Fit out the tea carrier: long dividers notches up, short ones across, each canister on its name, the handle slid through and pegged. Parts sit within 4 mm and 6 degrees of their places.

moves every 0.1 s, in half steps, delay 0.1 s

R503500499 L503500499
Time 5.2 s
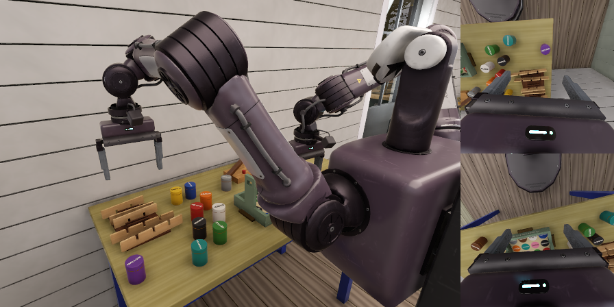C522 R553592421500600500412500453110e629498429 L441569392500600500411500453110e491503334

R503498499 L503496499
R503490499e500488500 L503488499e500488500
R503478499e499476502 L503478499e498476499
R503468499e499466502 L503466499e498466499
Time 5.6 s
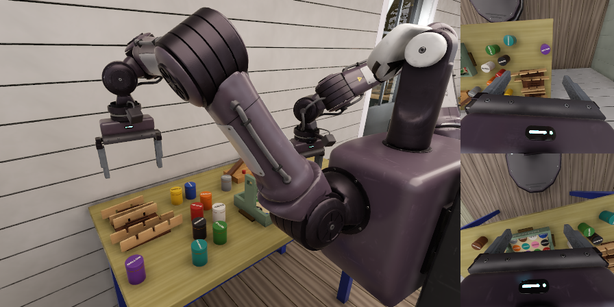C522 R553590421500600500412500453110e629497429 L441567392500600500412500453110e491502335

R503460499e500460500 L503458499e501460503
R503450499e503456497 L503450499e505456504
R503448499e503458497 L503448499e504456506
R503454499e501460498 L503454499e503458503
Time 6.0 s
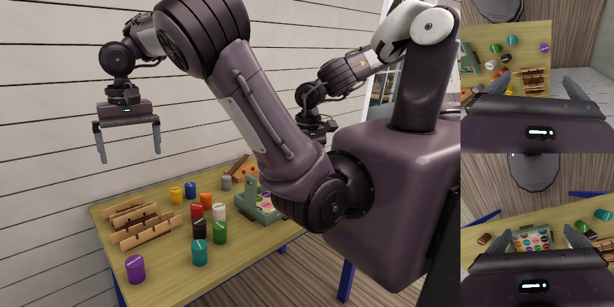C522 R553580421500600500412500453110e630489429 L441557392500600500412500453110e491494335

R501460498e500460500 L503460499e500460500
R501462498e498460499 L503460499e500460500
R503464499e497460501 L503462499e498460499
R503462499e499460502 L503462499e498460499
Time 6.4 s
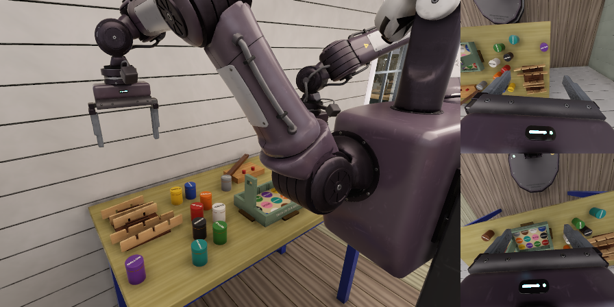C522 R553570421500600500412500453110e630479428 L441547392500600500412500453110e492484335

R503460499e500460500 L503460499e500460500
R503458499e501460498 L503458499e502460501
R503462499e500460500 L503460499e500460500
R503462499e499460502 L503462499e498460499
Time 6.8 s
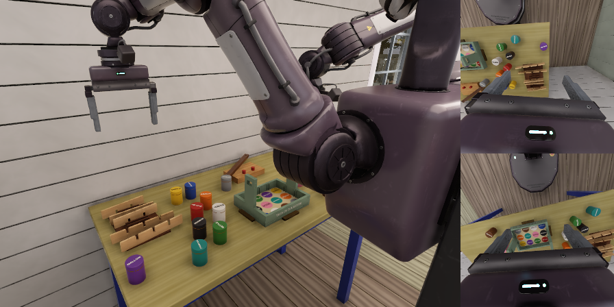C522 R553561421500600500412500453110e630470428 L441539392500600500412500453110e492475335

R503460499e499460502 L503458499e500460500
R503460499e500460500 L503460499e500460500
R503460499e500460500 L503458497e500460500
R503460499e500460500 L503458497e500460500
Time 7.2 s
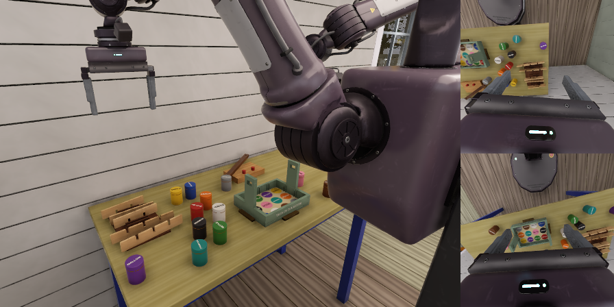C522 R553552421500600500412500453110e630461429 L441530392500600500412500453110e492466335

R503460499e500460500 L503460499e500460500
R503464499e497460501 L503464499e498462499
R503472499e496462505 L503472499e493464495
R503484499e496472505 L503482499e493476495
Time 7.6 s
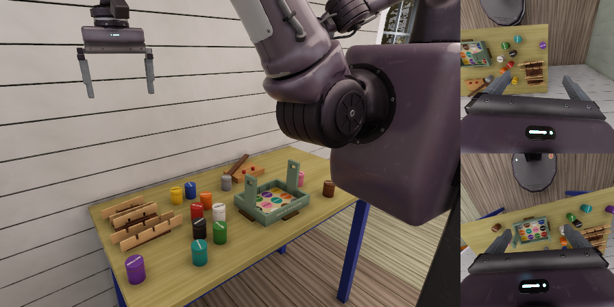C522 R553544421500600500412500453110e630452429 L441521392500600500412500453110e491457335

R503494499 L503492499
hold
hold
hold
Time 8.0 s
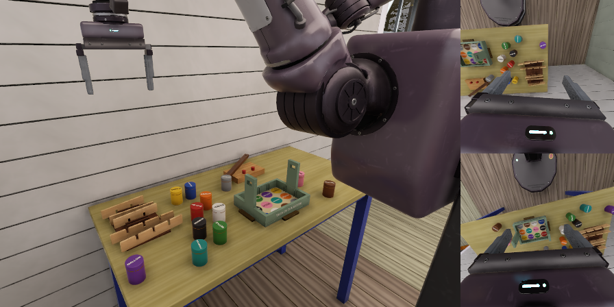C522 R553543421500600500412500453110e629449429 L441520392500600500411500453110e490454334

hold
hold
B505498502
B512494504
B521490508
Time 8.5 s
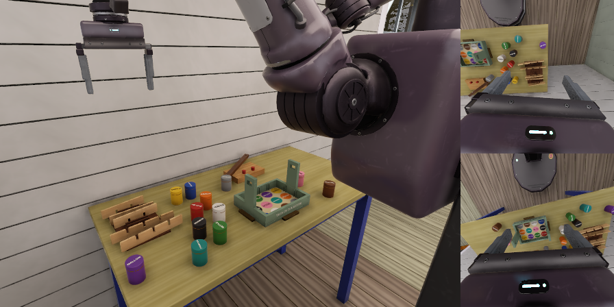C522 R553542422500600500412500453110e629449430 L441520392500600500412500453110e490454335

B530486510
B537482513
B542480515
B545479516
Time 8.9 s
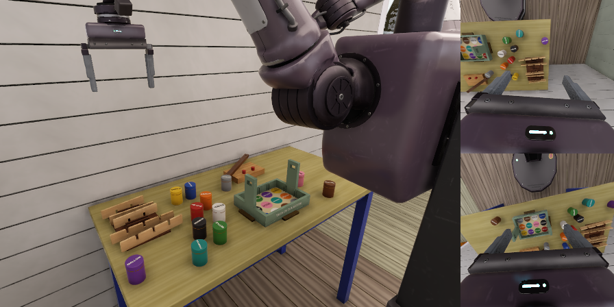C522 R550542434500600500413500451110e626449445 L439520401500600500413500451110e490454346

B548478516
B548478517
R503500499 B547478517
B545479516
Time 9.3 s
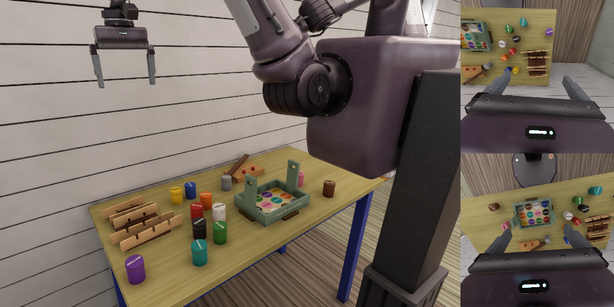C522 R545543456500600500416500446110e620449469 L436520417500600500416500446110e490454364

B541481514
B534484512
B527487510
B520491507
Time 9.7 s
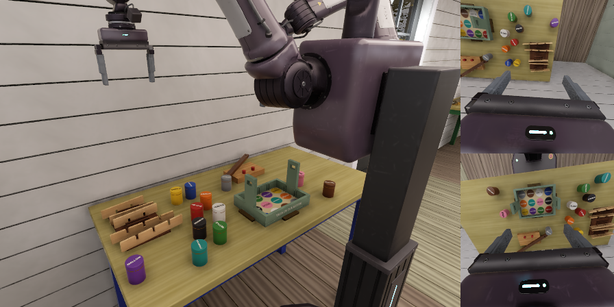C522 R539543474500600500418500442110e614449491 L432520431500600500418500443110e488454379

B511495504
hold
hold
hold
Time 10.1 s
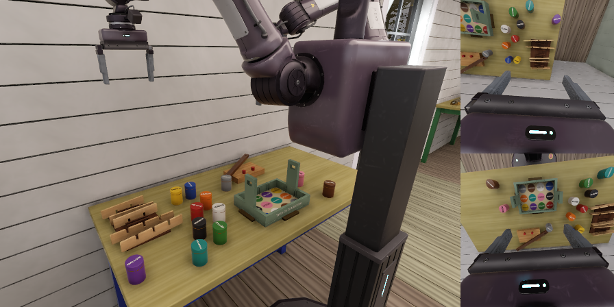C522 R537543479500600500419500441110e612449497 L431520434500600500419500441110e488454384

hold
hold
hold
hold
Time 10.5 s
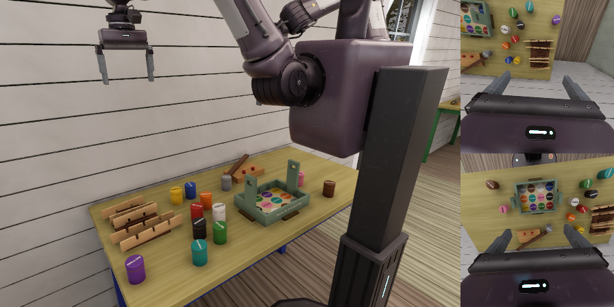C522 R537542479500600500419500441110e612449497 L431520434500600500419500441110e488454384

hold
R510508506500510500460 L510526485500510500460e504502478
R517516517500522500460 L518556470500522500460e503512452
R523522524500530500460 L526576461500530500460e495526434
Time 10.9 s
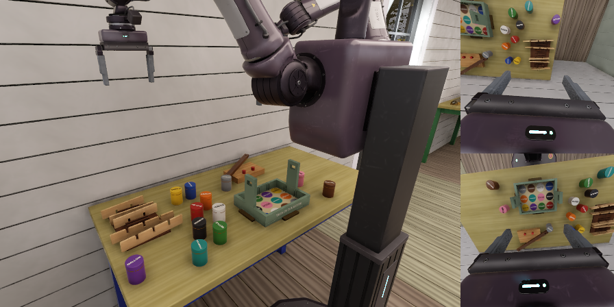C522 R538543479500600500417500444110e612449498 L431522433500600500417500444110e488455382

R529526526500534500500 L529586453500536500500e491534428
R530528529500536500460 L529592451500538500500e492538431
R530528529502536501474 L529592453500538500460
R529528530502538501500 L531590454500538500460
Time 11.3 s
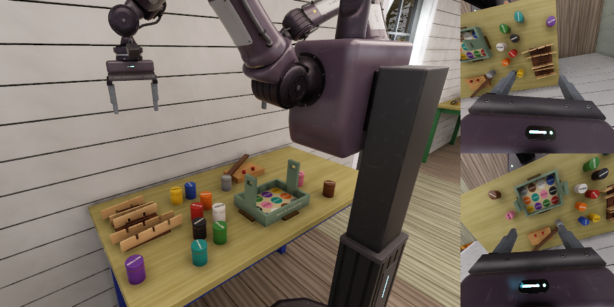C522 R543548485500600499406500466080e615452503 L437541423500600500406500467084e487462367

R527526530500538500500e515522534 L531590452500538500460
R528526528500536500500e514530542 L531590452500538500460
R530528529500536500500 L529592453499538502460e502534462
R530528529500538500500 L528592455499538502500e501528470
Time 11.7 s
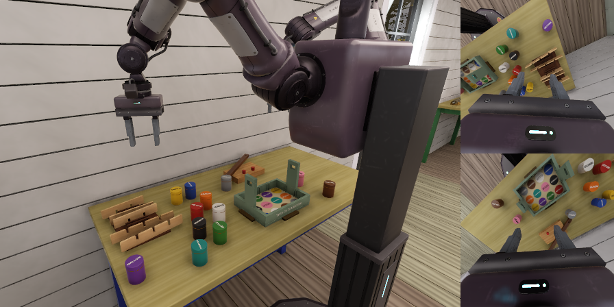C522 R548554492500600500400500494068e619457510 L443561413501600500400501496045e487470356

R530526529502538501500 L527590459500536500500
R530526529502536501500 L520586471500536500500
R528526528500536500500 L512582490500538500500
R527528530501536498500 L503580510500538500500
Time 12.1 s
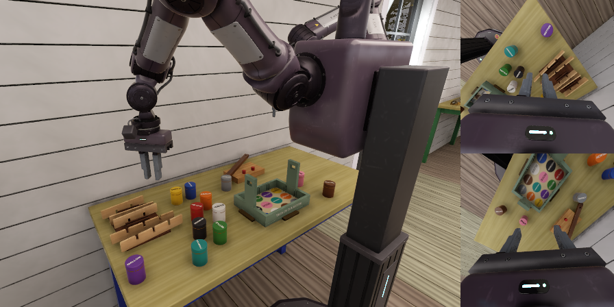C522 R555560499500600500403500523068e623461515 L448581405500600500403500525020e486475352

R527528530501536498500e520528525 L493578525499536502500
R528526528500536500500e525538531 L485576544499536502500
R530526529500536500500 L480570559499538502500
R527524525502532501500 L480562559502534501500
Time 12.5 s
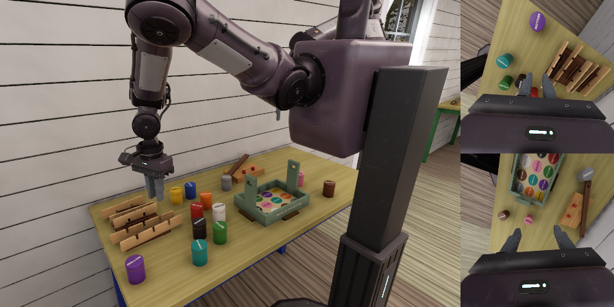C522 R560566505500600500413501549068e628468521 L447599410500600500414500552020e473487356

R522522521502528501500e521530519 L481556549502528501500
R521520519500528500500e521538523 L482558540499524502500
R524522522500530500500 L486570535499518502500e497676503
R525524525500532500500 L491580529500514500500e506644517
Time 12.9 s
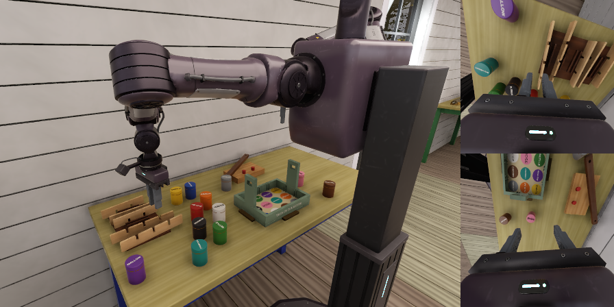C522 R565571511500600500427500568068e633475525 L442613422500600500429500570020e464515358

R528526528500536500500 L497574520e504584523
R528526528500536500500 L500560511e502542516
R530526529500536500500 L501534503
R530526529502536501500 L502510501
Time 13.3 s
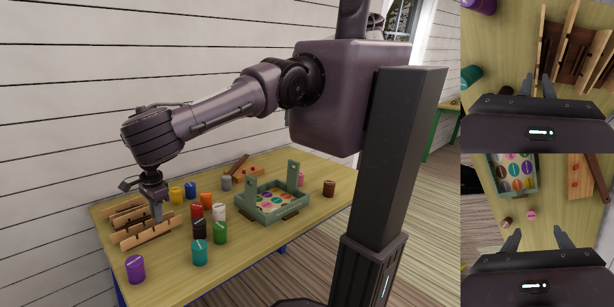C522 R570577517500600499448501585068e639480527 L440629426501600500433501574020e465536362

R528528528502536501500e529540509
R528528528501538498500e524544511
R527528530501538498500
R528528528500536500500
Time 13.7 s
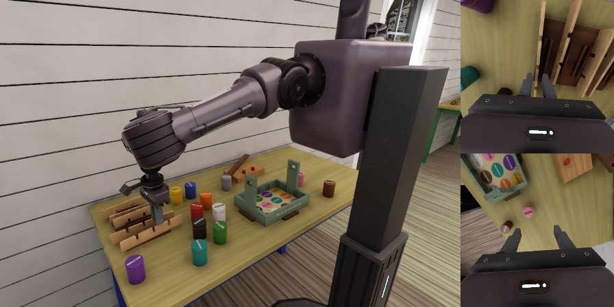C522 R576583524500600500474500597068e645488529 L440630427500600500433500574020e465537362

R527528525502536501500
R525528525502536501500
R521532523500536500500
R520536521500536500500e514534503
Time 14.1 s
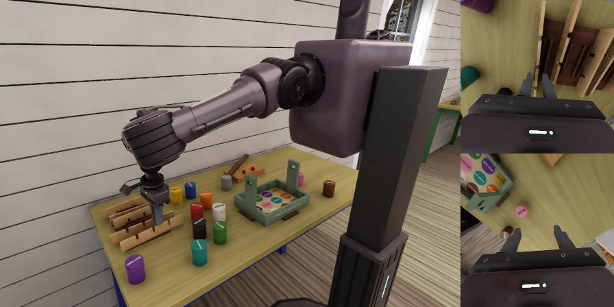C522 R581589530500600500502500600068e650494529 L440630427500600500433500574020e465537362

R521552519500528500500e515546506
R521568519500516500500e508546507
R514568514502508501500e503546508
R507558505e502544507
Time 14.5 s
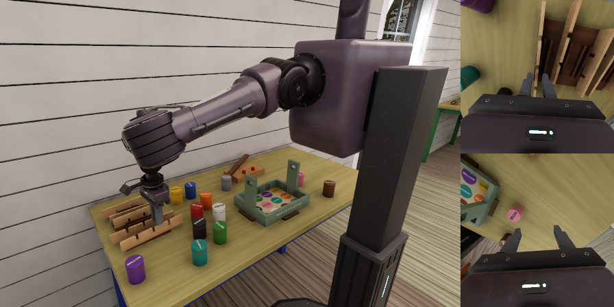C522 R586601535500600499523501597068e652502530 L440630427500600500433500574020e465537362

R503532499e496526505
R501510498
hold
hold
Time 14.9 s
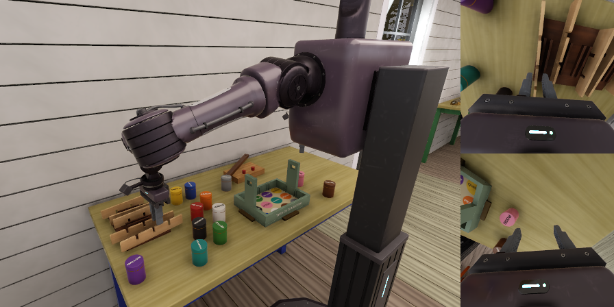C522 R586609536500600500524500597068e652508531 L440630427500600500433500574020e465537362

hold
hold
R503500497
hold
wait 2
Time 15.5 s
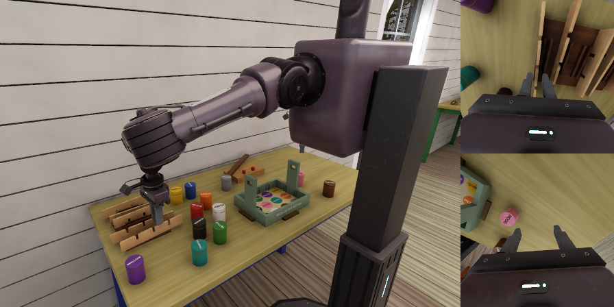C522 R586609536500600500524500597068e653508531 L440630427500600500433500574020e465537362

L502514494500502500500
L503530493
R501500498 L502538494
L501536498
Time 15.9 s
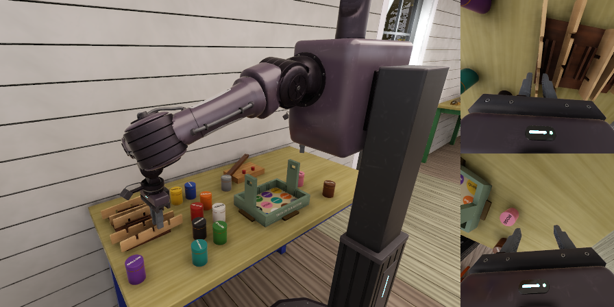C522 R586609536500600500524500597068e653508531 L440634426500600500434500575020e466538362

L502522501
hold
L501500498
L501500498499500502497
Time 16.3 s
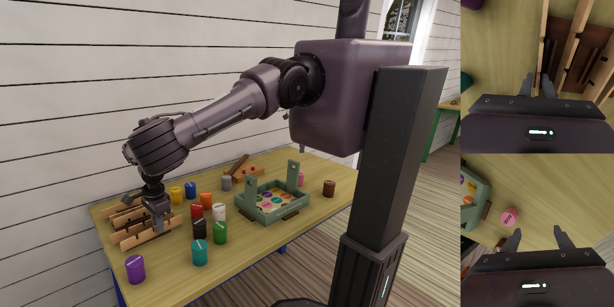C522 R586609536500600500524500597068e653508531 L440638426500600500434500575020e466541363

hold
hold
L503500499502500501496
hold
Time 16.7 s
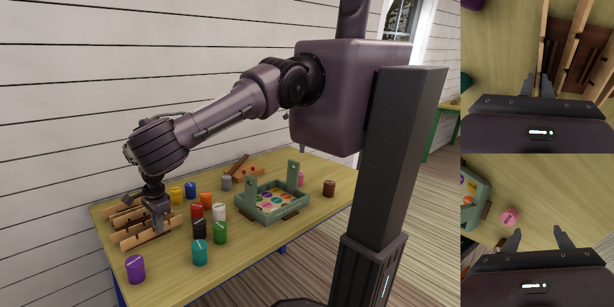C522 R586609536500600500524500597068e653508531 L440638426500600500434500575016e466541363

L501500498500500500497
hold
L503500499500500500497
L503500499
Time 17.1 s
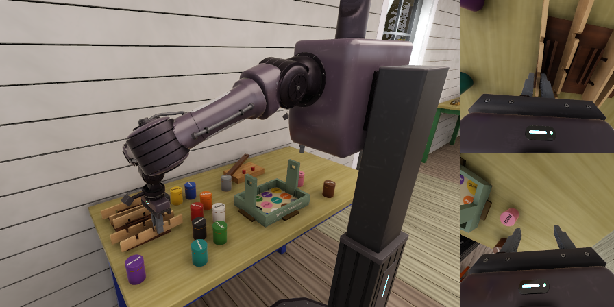C522 R586609536500600500524500597068e653508531 L440638426500600500434500575010e466541363

L501500498500500500497
hold
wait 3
L502500501
L502496501
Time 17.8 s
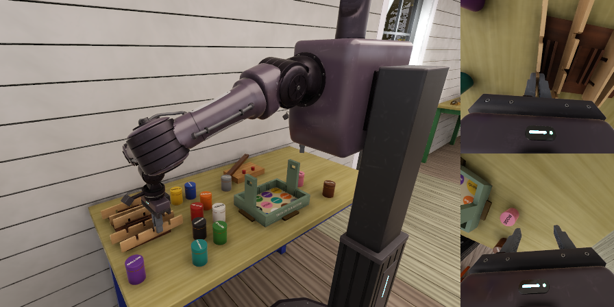C522 R586609536500600500524500597068e653508531 L440638426500600500434500575005e466541363

R501500498500504500500 L502470501
R501500498500510500500 L506440502
R503500499500512500500 L522424515
R503500499500512500500 L545426532e487472506
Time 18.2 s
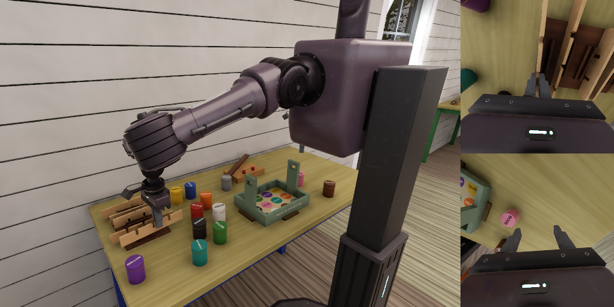C522 R586608535500600500528500596068e653508531 L441631426500600500434500575005e466537362

R502502501500514500500 L567452547500502500500e487498523
R502502501500518500500 L580480559e488524536
R503500499500526500500 L589496564501504498500e487534551
R501500498500532500500 L588500566e482524564
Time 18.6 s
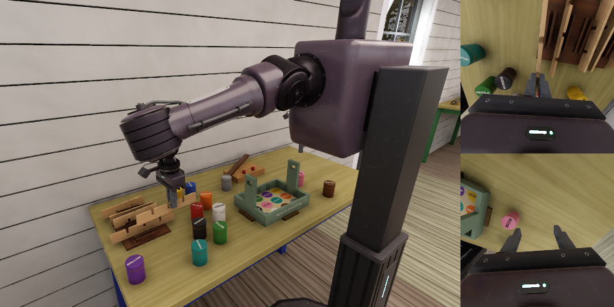C522 R586609536500600500538500592068e653509531 L454621437499600500434500575005e463536366

R501500498500536500500 L588502566e478510575
R503500499500538500500 L588500566500502500500e476500585
R503500499500536500500 L589500564500504500500e480500591
R501500498500536500500 L588500562e487500600
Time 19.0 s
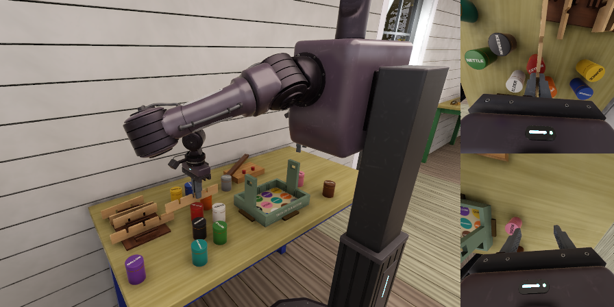C522 R586608536500600500562500579068e653509531 L473621452500600500436500577005e458539382

R501500498500536500500 L588500562500502500500e494498605
R501502498500536500500 L589500564501504498500e502492612
R501502498502536501500 L590500562e511484616
R501500498502536501500 L590500560500502500500e519476619
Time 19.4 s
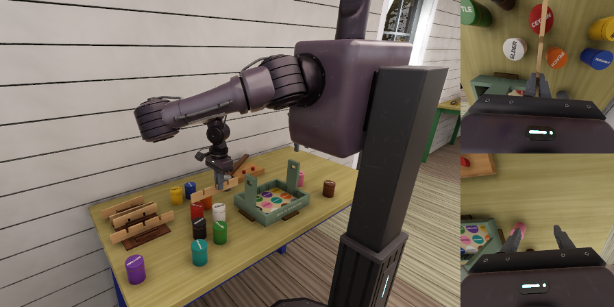C522 R586609536500600500581500559068e653510531 L492621467500600500438500578005e456538405

R501498498500536500500 L596500552500502500500e528472616
R503500499500536500500 L600500541500504500500e537466611
R501500498500536500500 L603498527e547460606
R501500496500536500500 L605500517e554460598
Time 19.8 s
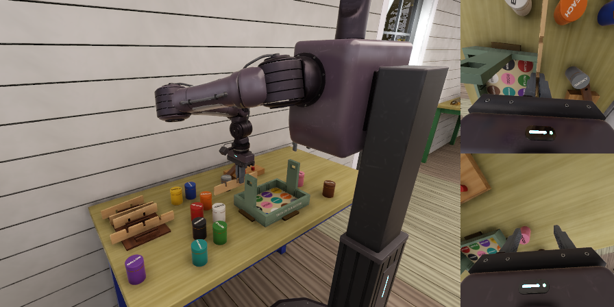C522 R586609536500600500594500534068e653510531 L513621479500600500439500580005e462532431

R501500498500536500500 L608502509501502498500e567460594
R501500498500536500500 L604508503501504498500e570476580
R501500498500536500500 L570526501e553504551
R499500497500534500500 L535540498
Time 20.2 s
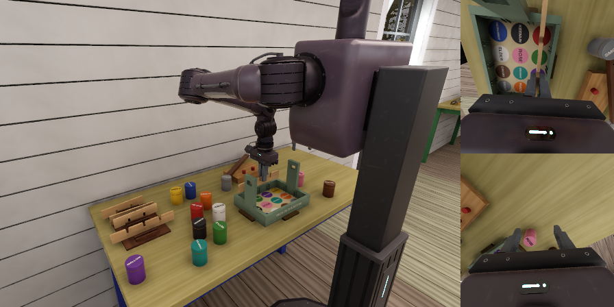C522 R587609536500600500600500506068e653511531 L536621482500600500441500581005e476524452

R499500497500520500500 L510530497
R499500497
hold
R501500498502500501500
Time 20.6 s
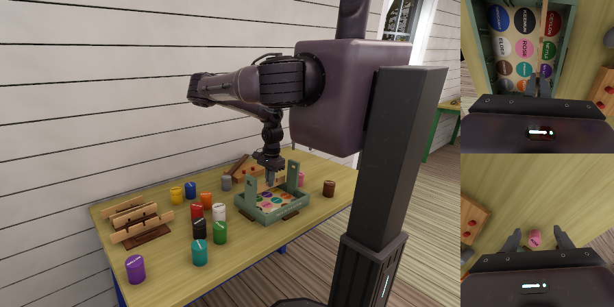C522 R586609536500600499599500490068e654511531 L541627482500600500441500581005e480528455

hold
R500500496500500500500
hold
R501500498
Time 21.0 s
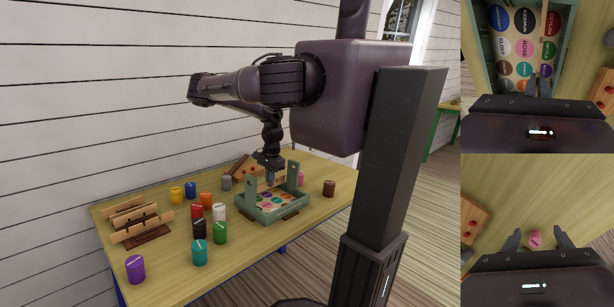C522 R586609536500600500599500490068e654511531 L541627482500600500441500581005e479528455

hold
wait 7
L500502496
L503502493
L504504489499500502500
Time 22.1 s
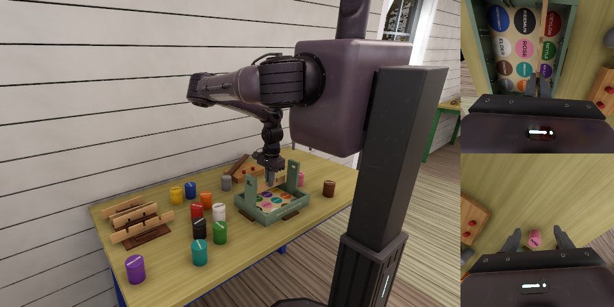C522 R587609536500600500599500490068e654511531 L541627482500600500441500581005e479528455

L504508491
L503512493
L502512494
L501510496
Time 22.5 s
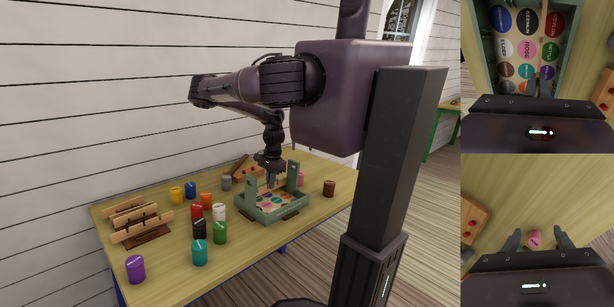C522 R587609536500600500599500490068e654511531 L541629481500600500441500581005e480529455

L501510498
L501512498
L501512498
L501512498
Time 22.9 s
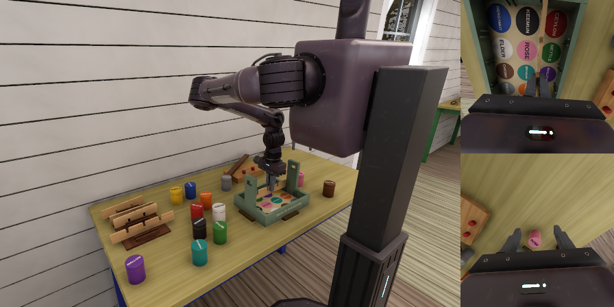C522 R587609536500600500599500490068e654511531 L542632480500600500441500581005e481531455

L501512498
L499510497
L499510497
L499512497
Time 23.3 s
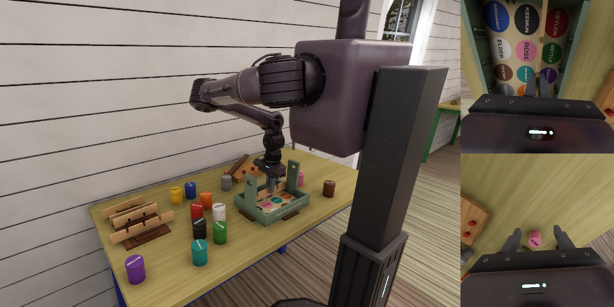C522 R587609536500600500599500490068e654511531 L542634481500600500441500581005e481532455

L501512498
L501512498
L501510498
L501510498
